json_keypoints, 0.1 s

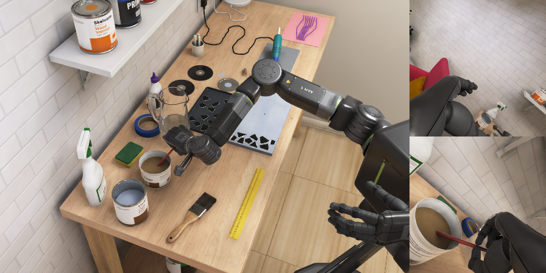R 520 -530 995, -6 -47 -88, 46 -79 39, 0, tips 19 35 106, 19 54 108, 6 44 66, -10 42 59, -22 41 53. L 334 73 1369, 26 -94 -21, -96 -24 -11, 96, tips 15 12 123, 21 -106 124, 4 -106 125, -13 -107 122, -28 -104 102. Camera 815 420 2055, -28 -64 -71, -92 39 1
{"right": {"points": [527.4, -473.9, 1100.2, 515.2, -522.5, 990.7, 524.4, -538.4, 998.6], "thumb": [18.8, 34.6, 106.2], "index": [19.1, 53.6, 107.7], "middle": [6.4, 44.2, 65.9], "ring": [-10.0, 42.3, 59.0], "little": [-21.9, 41.0, 53.5]}, "left": {"points": [302.9, 185.8, 1394.4, 278.2, 58.8, 1362.2, 390.0, 86.7, 1375.2], "thumb": [15.0, 11.9, 123.1], "index": [21.1, -105.6, 124.2], "middle": [4.0, -106.2, 125.3], "ring": [-12.6, -106.9, 121.5], "little": [-28.2, -104.4, 102.2]}}

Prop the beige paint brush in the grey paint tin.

{"right": {"points": [527.5, -473.9, 1100.2, 512.8, -518.3, 988.6, 526.9, -542.6, 1000.6], "thumb": [17.3, 26.5, 106.2], "index": [17.6, 64.6, 107.7], "middle": [6.4, 42.7, 69.3], "ring": [-10.0, 41.3, 62.6], "little": [-21.4, 39.5, 56.0]}, "left": {"points": [303.2, 185.8, 1394.2, 278.5, 58.9, 1362.0, 390.3, 86.8, 1375.2]}}
